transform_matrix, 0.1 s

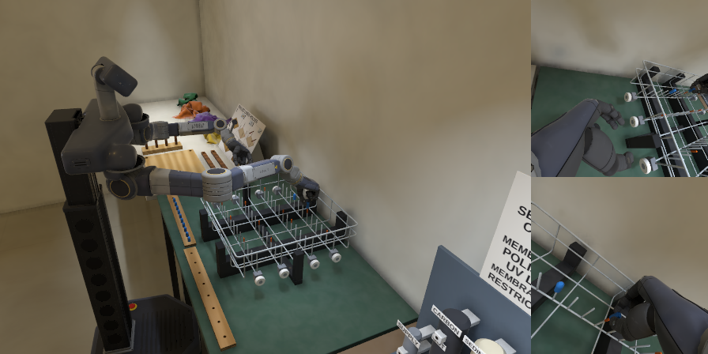R 728 -140 175, 6 -1 -100, 98 17 6, 0, tips 16 35 124, 17 56 126, 7 44 67, -10 42 59, -22 41 54. L 537 251 172, -16 -87 -47, -90 -6 43, 46, tips 14 -16 124, 23 -77 125, 6 -78 125, -10 -40 66, -22 -39 59. Base. Camera 264 -1349 986, 21 85 -48, 97 -23 0
right matrix: -0.167 0.984 0.065 0.728 0.986 0.168 -0.012 -0.140 -0.022 0.062 -0.998 0.175; gripper: 0.000; thumb: 0.016 0.035 0.124; index: 0.017 0.056 0.126; middle: 0.007 0.044 0.067; ring: -0.010 0.042 0.059; little: -0.022 0.041 0.054
left matrix: 0.401 -0.901 -0.164 0.537 -0.492 -0.061 -0.869 0.251 0.773 0.429 -0.468 0.172; gripper: 0.046; thumb: 0.014 -0.016 0.124; index: 0.023 -0.077 0.125; middle: 0.006 -0.078 0.125; ring: -0.010 -0.040 0.066; little: -0.022 -0.039 0.059
base: 0.000 0.000 0.000

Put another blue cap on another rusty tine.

right matrix: -0.166 0.985 0.055 0.729 0.986 0.167 -0.020 -0.139 -0.028 0.051 -0.998 0.164; thumb: 0.017 0.042 0.123; index: 0.017 0.051 0.124; middle: 0.007 0.044 0.066; little: -0.021 0.041 0.055
left matrix: 0.401 -0.901 -0.164 0.537 -0.492 -0.061 -0.868 0.251 0.773 0.429 -0.468 0.172
base: 0.000 0.000 -0.001
